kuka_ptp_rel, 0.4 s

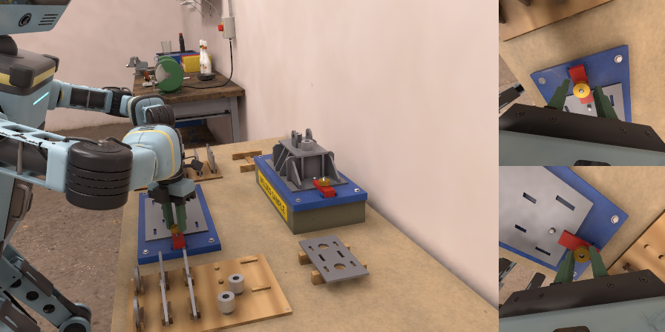R joints 98 41 -93 114 -104 83 -151, 426 -163 59, 0 0 -100, 70 -71 0, 28. L joints 88 41 -82 113 71 -90 130, 430 168 52, 0 0 -100, 86 -50 0, 46. Torso joints 447. Base. Camera 411 -1134 536, 20 92 -33, 97 -24 -7

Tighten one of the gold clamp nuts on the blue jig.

R: PTP_REL {A1 -0.56, A2 0.03, A3 -0.36, A4 -0.28, A5 -0.64, A6 -0.56, A7 -0.16}
R: GRIP(0.0)
L: GRIP(5.6)
